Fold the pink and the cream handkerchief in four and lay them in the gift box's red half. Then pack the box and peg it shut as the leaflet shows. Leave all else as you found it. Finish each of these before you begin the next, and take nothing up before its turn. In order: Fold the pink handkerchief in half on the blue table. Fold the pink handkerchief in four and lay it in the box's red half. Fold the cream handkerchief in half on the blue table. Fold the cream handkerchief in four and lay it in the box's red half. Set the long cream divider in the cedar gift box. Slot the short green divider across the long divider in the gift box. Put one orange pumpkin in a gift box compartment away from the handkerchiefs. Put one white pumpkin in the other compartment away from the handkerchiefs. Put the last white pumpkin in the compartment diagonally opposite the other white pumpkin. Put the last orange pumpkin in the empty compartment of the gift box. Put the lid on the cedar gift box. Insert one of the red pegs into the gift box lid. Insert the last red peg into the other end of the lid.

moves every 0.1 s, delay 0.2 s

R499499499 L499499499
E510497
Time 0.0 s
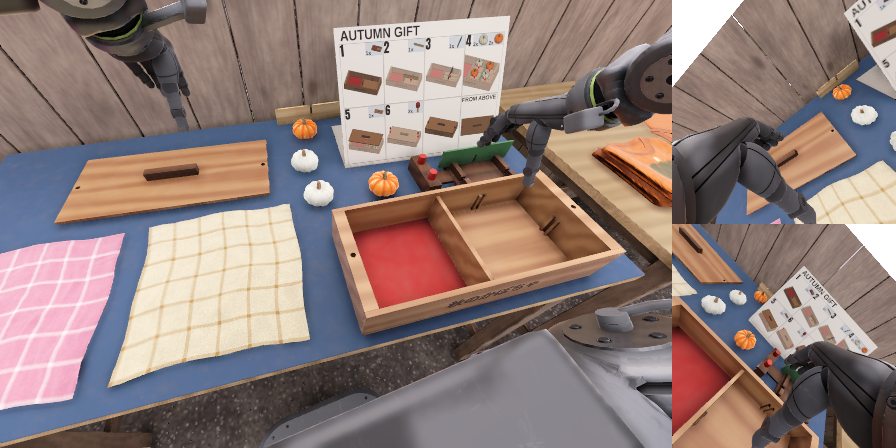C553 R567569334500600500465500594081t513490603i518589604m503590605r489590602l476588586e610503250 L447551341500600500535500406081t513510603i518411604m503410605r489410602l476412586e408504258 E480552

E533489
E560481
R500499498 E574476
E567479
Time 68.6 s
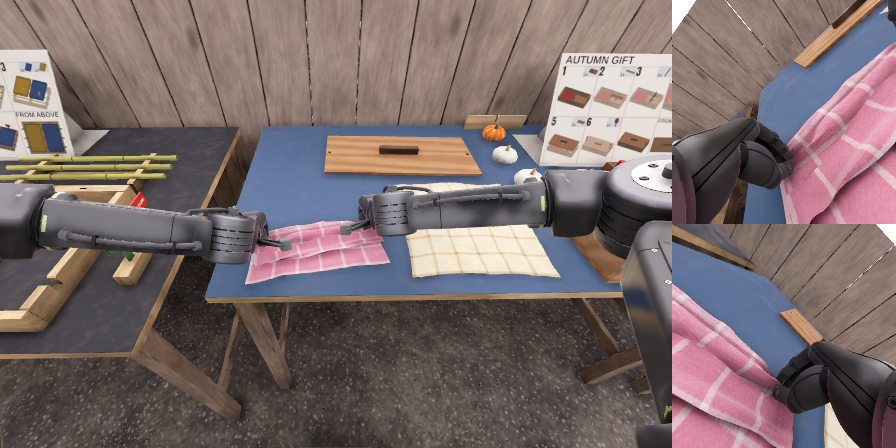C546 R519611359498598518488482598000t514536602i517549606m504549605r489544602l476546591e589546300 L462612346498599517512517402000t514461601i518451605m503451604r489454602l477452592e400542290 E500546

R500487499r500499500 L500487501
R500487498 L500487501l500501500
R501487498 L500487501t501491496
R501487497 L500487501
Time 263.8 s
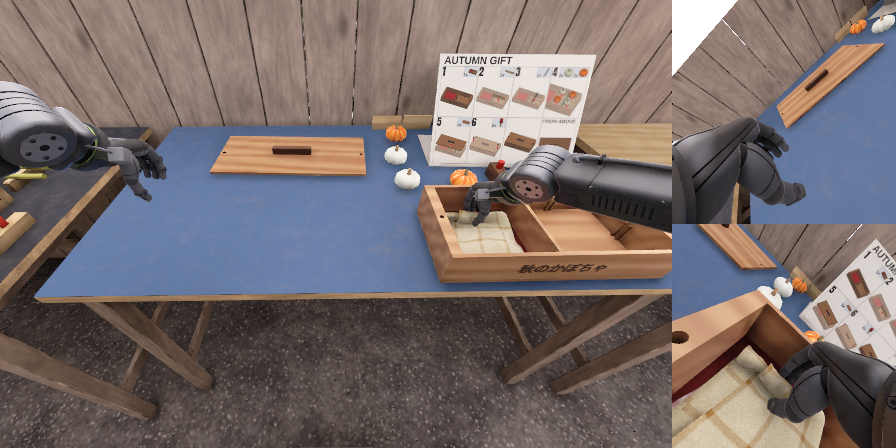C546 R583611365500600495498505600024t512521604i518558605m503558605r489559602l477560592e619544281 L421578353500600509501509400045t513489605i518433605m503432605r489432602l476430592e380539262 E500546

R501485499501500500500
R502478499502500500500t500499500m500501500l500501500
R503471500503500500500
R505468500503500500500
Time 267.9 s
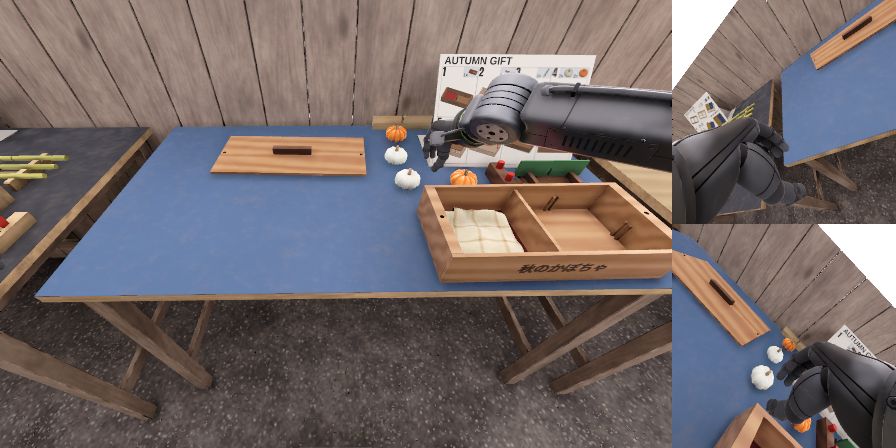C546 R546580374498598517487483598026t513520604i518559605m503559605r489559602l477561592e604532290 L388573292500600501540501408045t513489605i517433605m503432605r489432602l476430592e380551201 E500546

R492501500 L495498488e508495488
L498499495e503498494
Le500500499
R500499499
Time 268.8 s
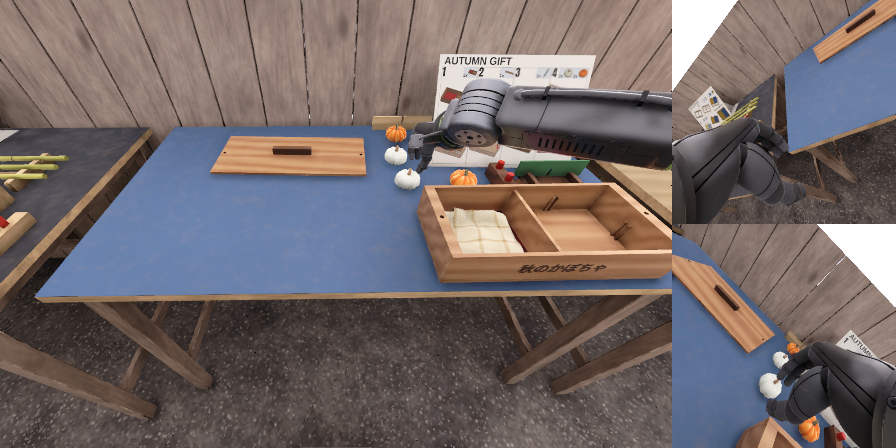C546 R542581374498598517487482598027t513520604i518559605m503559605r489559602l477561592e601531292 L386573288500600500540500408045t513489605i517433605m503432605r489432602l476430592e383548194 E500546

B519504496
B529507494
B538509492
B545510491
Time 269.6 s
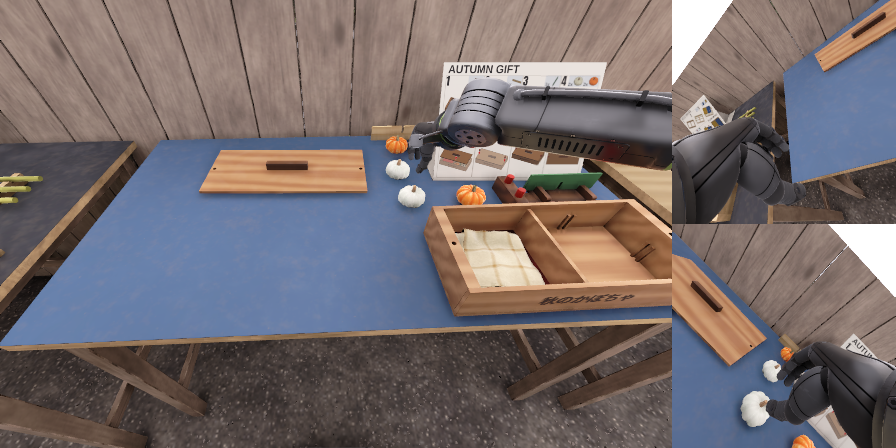C546 R544576382498598518489482598027t513520604i518559605m503559605r489559602l477561592e600527301 L386569298500600500538500408045t513489605i517433605m503432605r489432602l476430592e380544208 E500546

B562514487
B561514487
B559513488
B555512489
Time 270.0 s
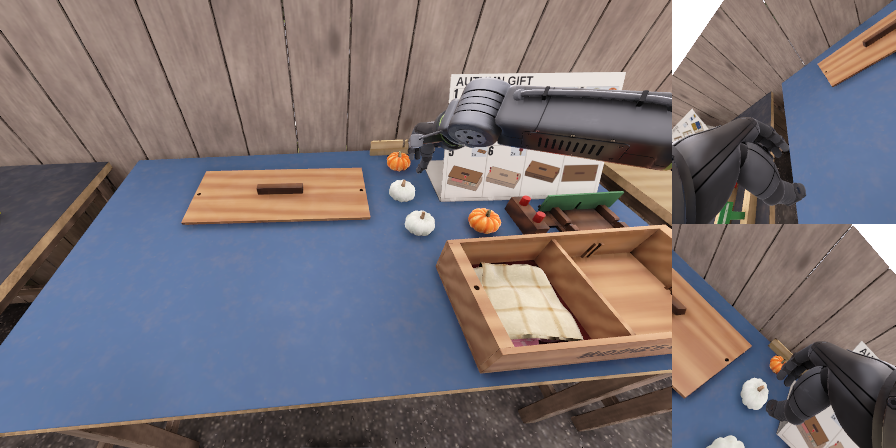C546 R542579378498598517490483598027t513520604i518559605m503559605r489559602l477561592e598530297 L383571295500600500538500407045t513489605i517433605m503432605r489432602l476430592e378546205 E500546

B549511490
B542509491
B535508493
B526506495
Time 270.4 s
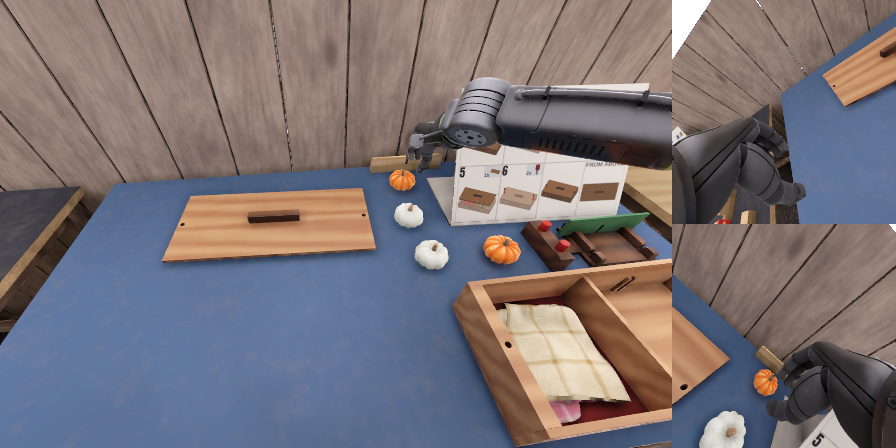C546 R545581378498598517489483598027t513520604i518559605m503559605r489559602l477561592e602532296 L387574294500600500539500408045t513489605i517433605m503432605r489432602l476430592e383548202 E500546

B517504496
hold
hold
hold
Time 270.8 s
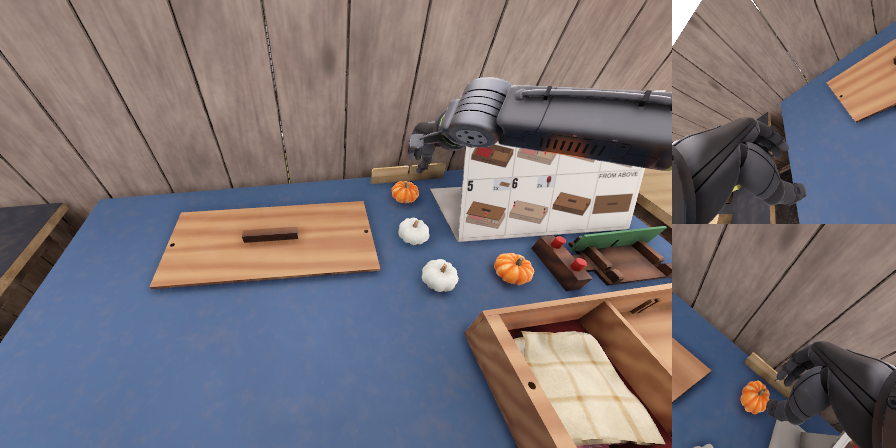C546 R537579371498598517488483598027t513520604i518559605m503559605r489559602l477561592e595530288 L380572286500600500539500408045t513489605i517433605m503432605r489432602l476430592e377547191 E500546

hold
hold
hold
hold
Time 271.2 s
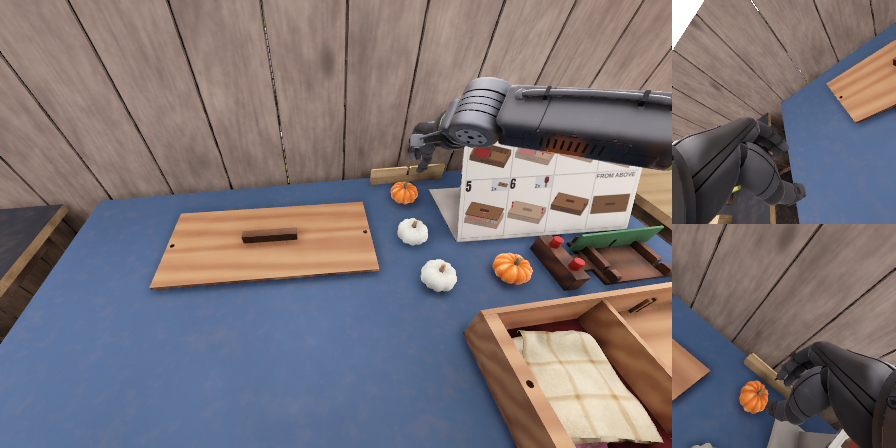C546 R536579372498598517488482598027t513520604i518559605m503559605r489559602l477561592e595530289 L380572286500600500540500408045t513489605i517433605m503432605r489432602l476430592e377547192 E500546

hold
E499500
E484499
E456497
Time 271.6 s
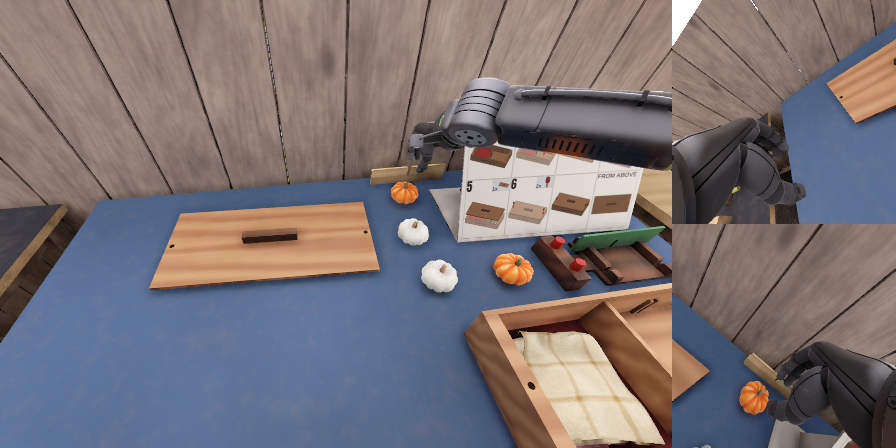C546 R536579371498598517488482598027t513520604i518559605m503559605r489559602l477561592e595530288 L380572285500600500540500408045t513489605i517433605m503432605r489432602l476430592e377547191 E500546

E422494
E395492
E383492
E389492
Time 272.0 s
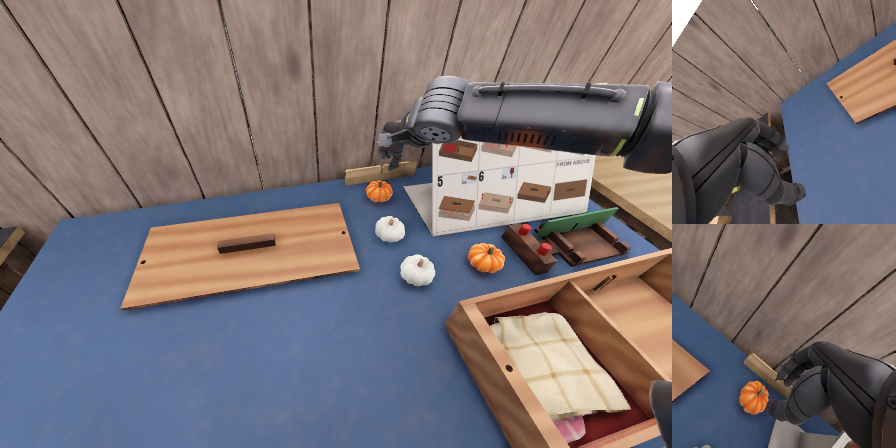C545 R529582376496598517479482596027t513520604i518559605m503559605r489559602l477561592e595532299 L381574277500600500547500412045t513489605i517433605m503432605r489432602l476430592e386549183 E488545

E414494
E448496
hold
hold
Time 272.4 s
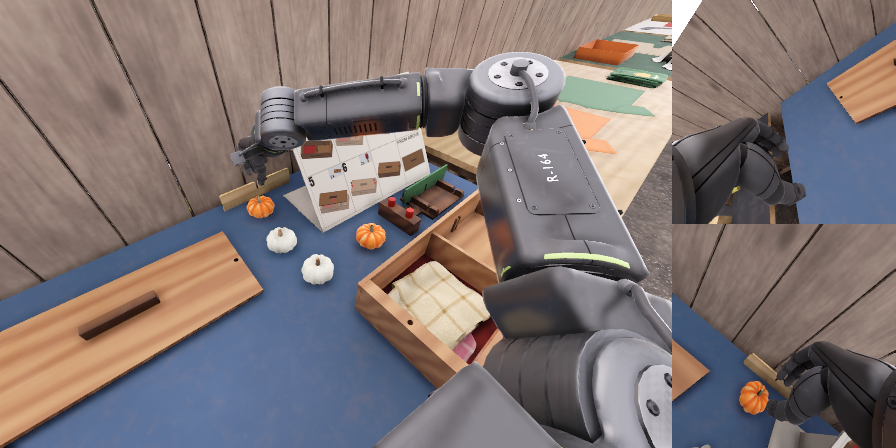C543 R456579376489598513437482575027t513520604i518559605m503559605r489559602l477561592e550530338 L371572219500600500583500444045t513489605i517433605m503432605r489432602l476430592e419547138 E463543

hold
hold
hold
hold
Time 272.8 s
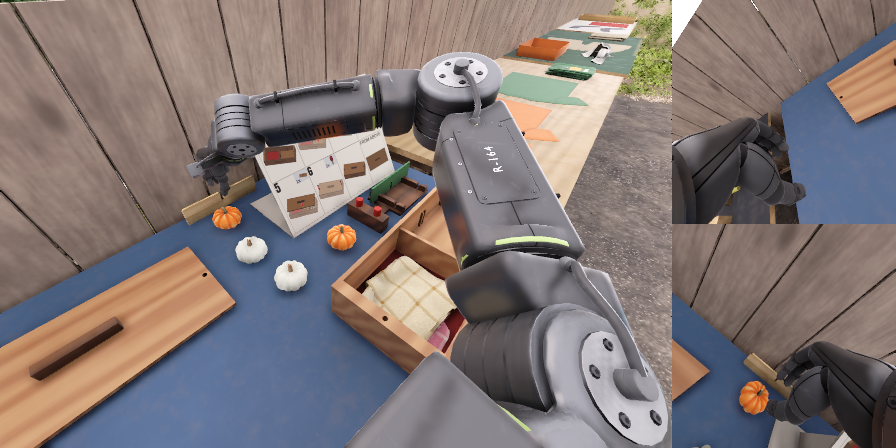C543 R440581367487598512428482567027t513520604i518559605m503559605r489559602l477561592e538532341 L375573201500600500589500455045t513489605i517433605m503432605r489432602l476430592e432548127 E460543

R500500501
R498500503
R496501506
R494502509
R491503512
R489504515
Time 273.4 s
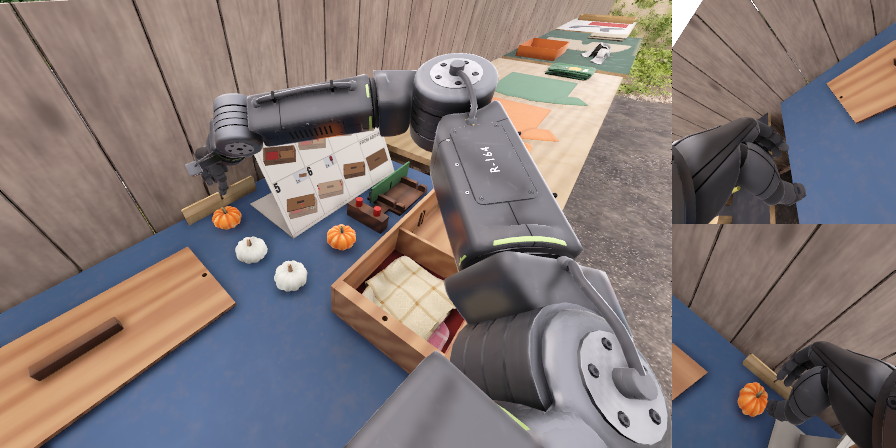C543 R438581369487598512428483567027t513520604i518559605m503559605r489559602l477561592e536532341 L375573200500600500589500455045t513489605i517433605m503432605r489432602l476430592e432548127 E460543

R487504517
R486505519
R485505520
R484506520
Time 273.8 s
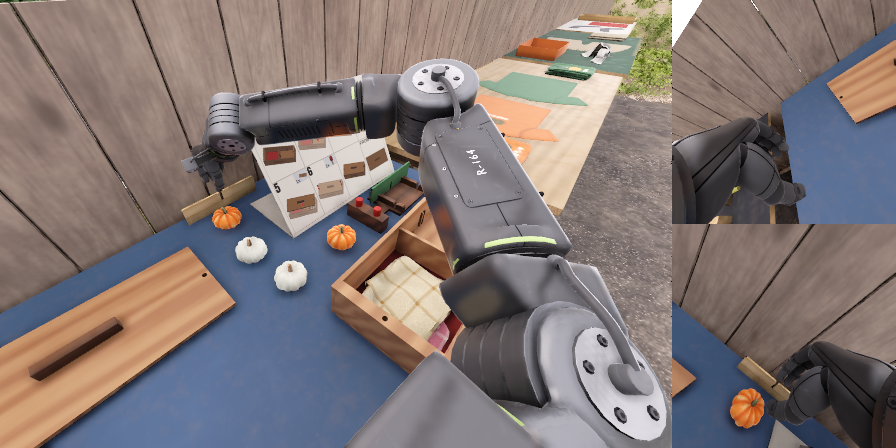C543 R434583375487599512428483567027t513520604i518559605m503559605r489559602l477561592e530534341 L375573200500600500589500455045t513489605i517433605m503432605r489432602l476430592e433548127 E460543

R484506520e476507498
R484507520e476507497
R484507520
R484508520
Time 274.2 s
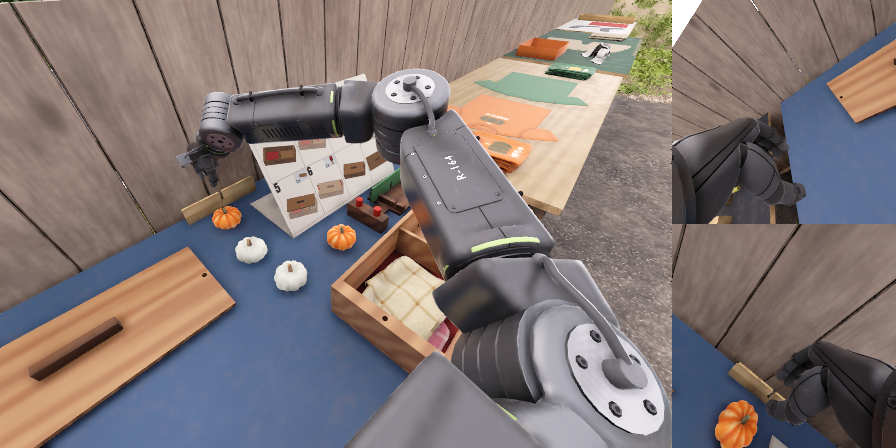C543 R428586382488599511428483567027t513520604i518559605m503559605r489559602l477561592e522537341 L375573200500600500589500455045t513489605i517433605m503432605r489432602l476430592e433548127 E460543

R484510519500499500500
R485513517
R486516514
R488519512
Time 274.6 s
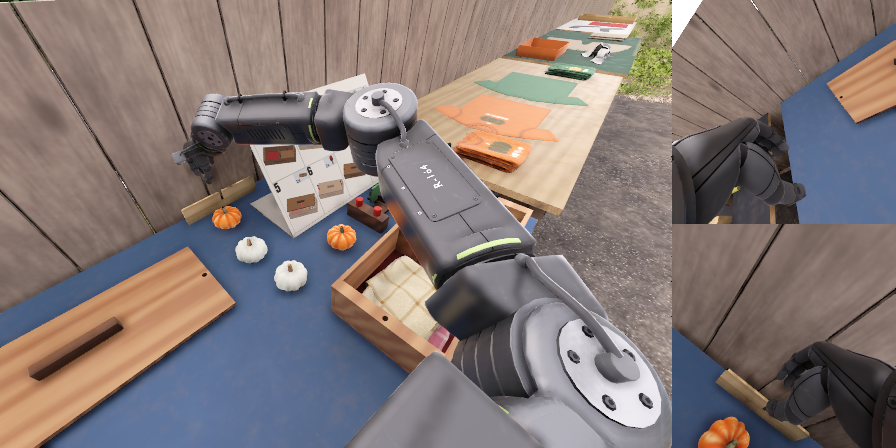C543 R422589389488599511427483566027t513520604i518559605m503559605r489559602l477561592e513542339 L375573200500600500589500455045t513489605i517433605m503432605r489432602l476430592e433548127 E460543

R492523508
R496525505
R499526502
R500526501
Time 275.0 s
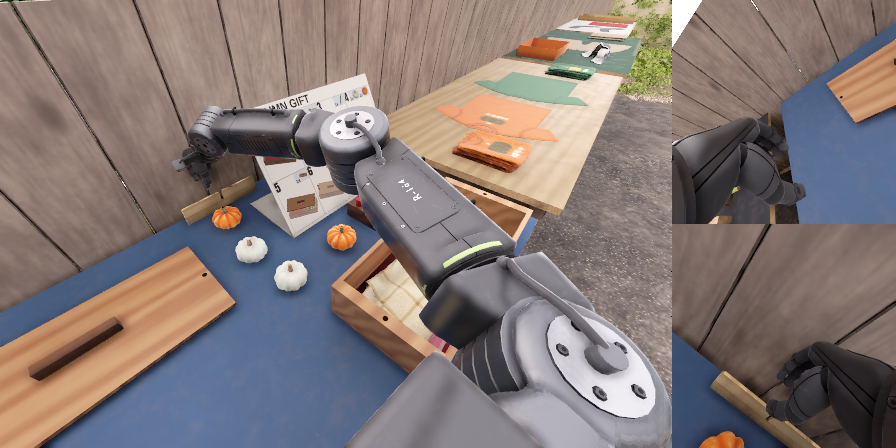C543 R418597392488599511427483566027t513520604i518559605m503559605r489559602l477561592e507548338 L375573200500600500589500455045t513489605i517433605m503432605r489432602l476430592e433548127 E460543

R501525500
R501523500e496511499
R501519499e496508498
R501516499e496508498
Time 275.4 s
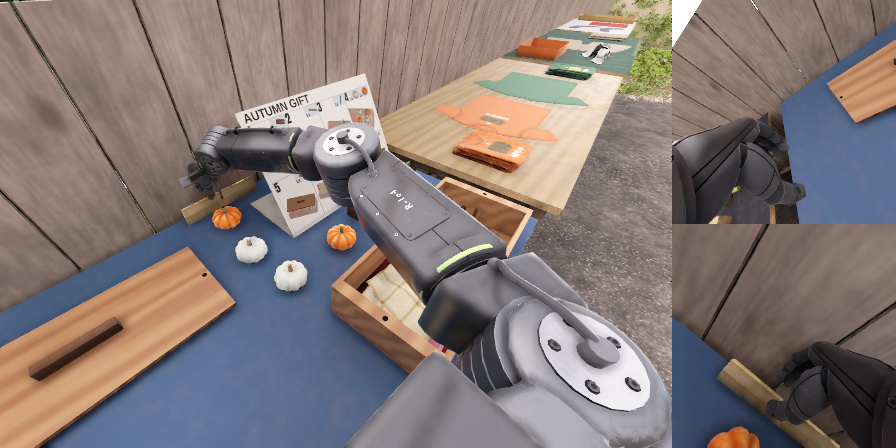C543 R418606392488599511427483566027t513520604i518559605m503559605r489559602l477561592e506553337 L375573200500600500589500455045t513489605i517433605m503432605r489432602l476430592e433548126 E460543

R502511500e498505498
R502507500
hold
hold
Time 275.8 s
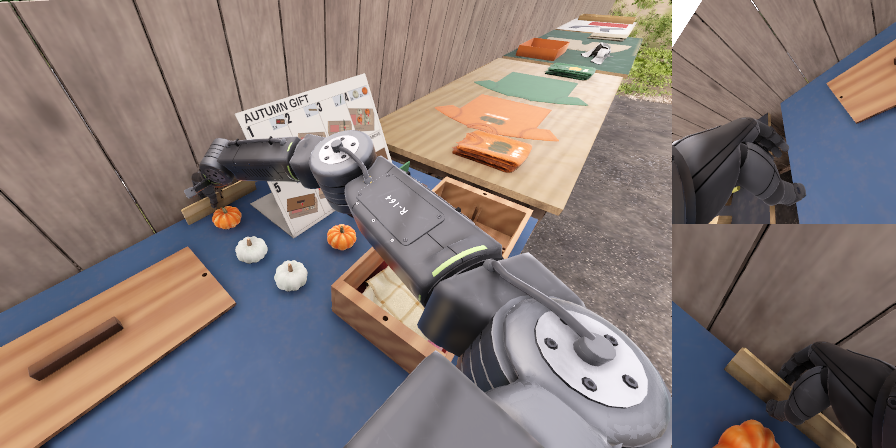C543 R418611393487599511427483566027t513520604i518559605m503559605r489559602l477561592e505555337 L375573200500600500589500455045t513489605i517433605m503432605r489432602l476430592e433548126 E460543

R501500499
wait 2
Rt500502500i500498500m500498500r500498500l500498500
Rt500503500i500499500m500499500
Rt501510498i500495499m500497499l500498500
Rt500501500i500499500m500499500
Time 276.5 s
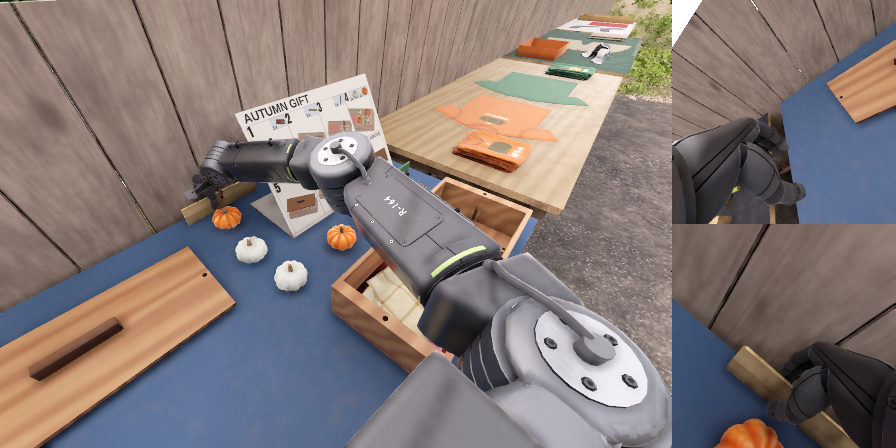C543 R418611392487599511427483566024t513521604i518558605m503558605r489558602l477560592e505555337 L375573200500600500589500455045t513489605i517433605m503432605r489432602l476430592e433548126 E460543

Rt500507498i500496499m500497499r500498500l500497500
Rt499498501i500500501m500499501
R502499499t500502500i500499500m500499500
Rt501509498i500495499m500498500r500499500
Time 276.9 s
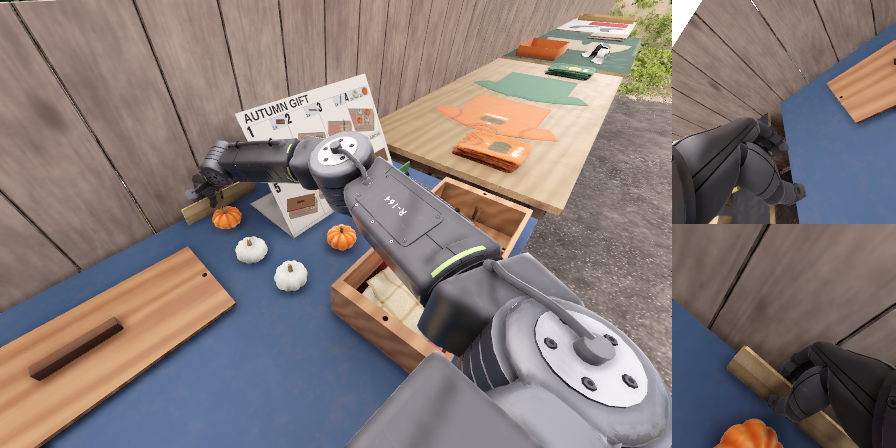C543 R418611392487599511427483566016t513527603i518554605m504555605r489556602l477557592e505555337 L375573200500600500589500455045t513489605i517433605m503432605r489432602l476430592e433548126 E460543

Rt500501500i500499500m500499500
Rt500507498i500496499m500497499
Rt499496502i500501501m500498501r500498500l500498500
Rt500498501m500500501
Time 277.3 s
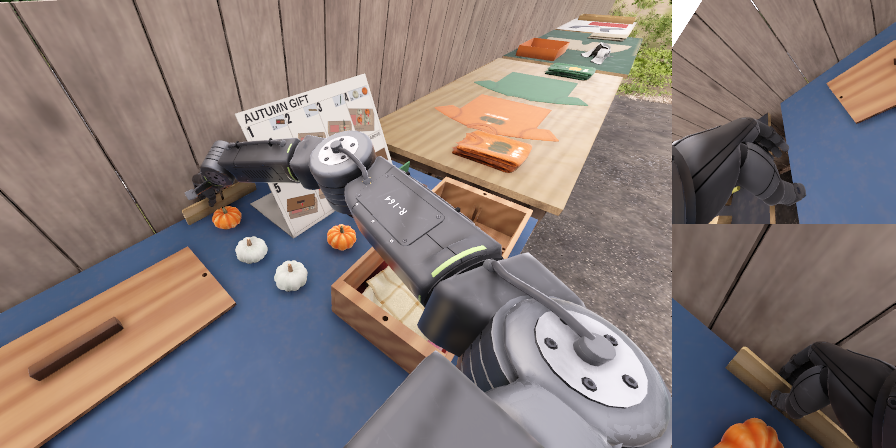C543 R418611392487599511427483566010t513530603i518552605m504554605r489555602l477556592e505555337 L375573200500600500589500455045t513489605i517433605m503432605r489432602l476430592e433548126 E460543

Rt500504499i500497500m500499500
Rt500497501i500499500m500499500
Rt500499501i500498500m500497500r500498500l500498500
Rt500499501m500499500r500497500
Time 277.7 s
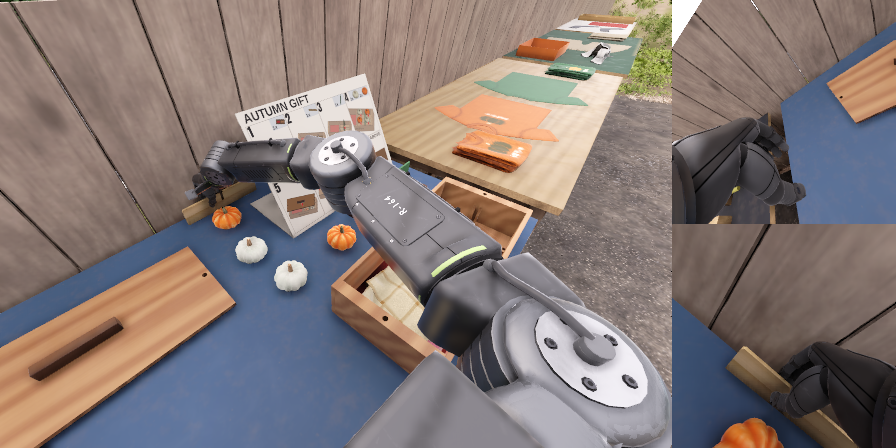C543 R418611392487599511427483566009t513530604i518551605m504552605r489553602l476554592e505555337 L375573200500600500589500455045t513489605i517433605m503432605r489432602l476430592e433548126 E460543

R502499499t501508498i500496499m500497499r500496500l500496500
Rt500501500i500499500m500499500
Rt500506498i500497499m500498499r500498500
Rt501512496i499494498m500496499r500496500l501496500
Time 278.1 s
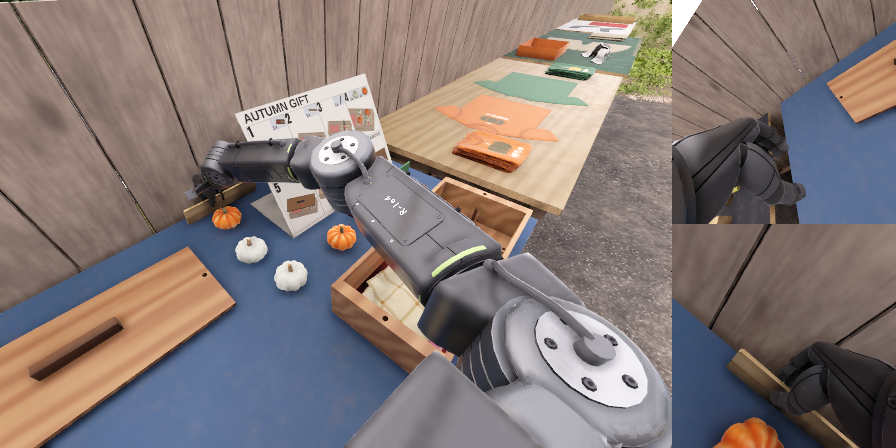C543 R418611392487599511427483566004t513533603i518549605m504550605r489549602l476551592e505555337 L375573200500600500589500455045t513489605i517433605m503432605r489432602l476430592e433548126 E460543

Rt502519492i499490496m500494498r500496500
R502500499r501497499l500497500
Ri500489496m500495498r501496499l500498500
Ri500488496l500498500
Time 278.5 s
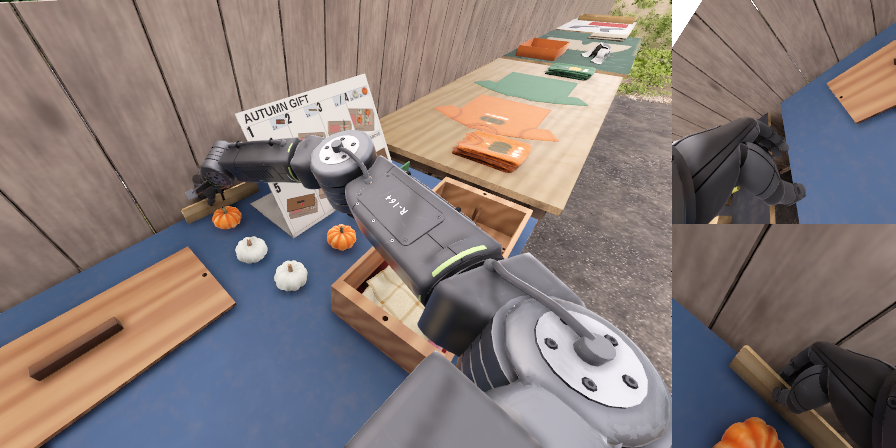C543 R418611392487599511427483566000t514536603i517548605m503548605r489547602l477547592e505555337 L375573200500600500589500455045t513489605i517433605m503432605r489432602l476430592e433548126 E460543

Rr500498499
Rt501516493r500497499
hold
hold
hold
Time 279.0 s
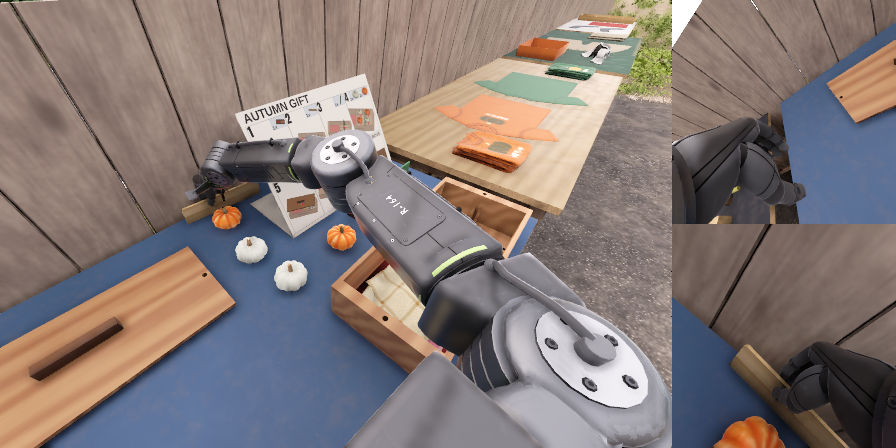C543 R418611392487599511427483566000t514535603i518548605m503547604r489546602l477545592e505555337 L375573200500600500589500455045t513489605i517433605m503432605r489432602l476430592e433548127 E460543

hold
R502497500
R502495500
R501490499
R501485498
R500480497
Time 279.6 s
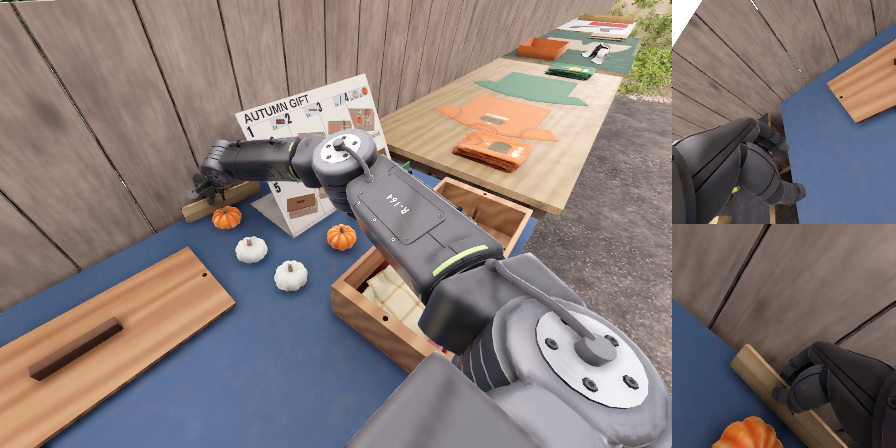C543 R418610392487599511427483566000t514535603i518548605m503547604r490545602l477545592e506554337 L375573200500600500589500455045t513489605i517433605m503432605r489432602l476430592e433548126 E460543

R498475496
R495472493
R492470489
R488471483t500516493i499488495
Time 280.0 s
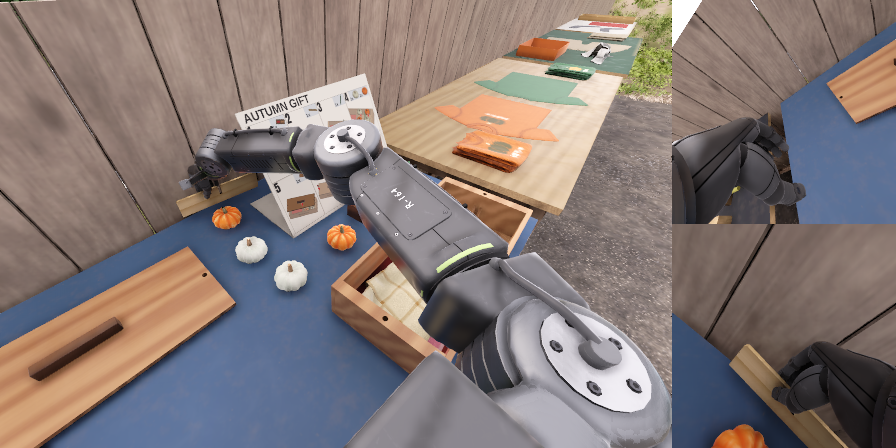C543 R417602391487599511427483566000t514535603i518548605m503547604r490545602l477545592e506550338 L375573200500600500589500455045t513489605i517433605m503432605r489432602l476430592e433548126 E460543

R484473477
R481477472e489482492
R480481468
R479485465
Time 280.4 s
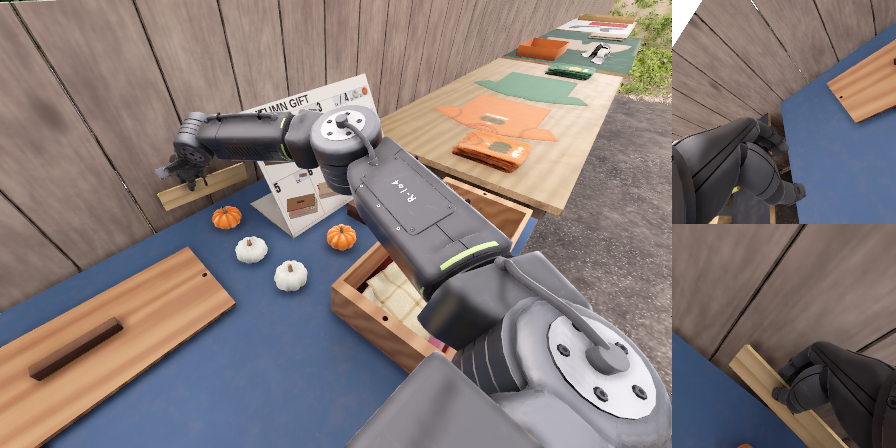C543 R411592382487599512427483566000t514535603i519548605m503547604r489546602l477545592e504544336 L375573200500600500589500455045t513489605i517433605m503432605r489432602l476430592e433548126 E460543

R480488463
R481489462499499500500
R485489460499499499500
R493489460498499498500
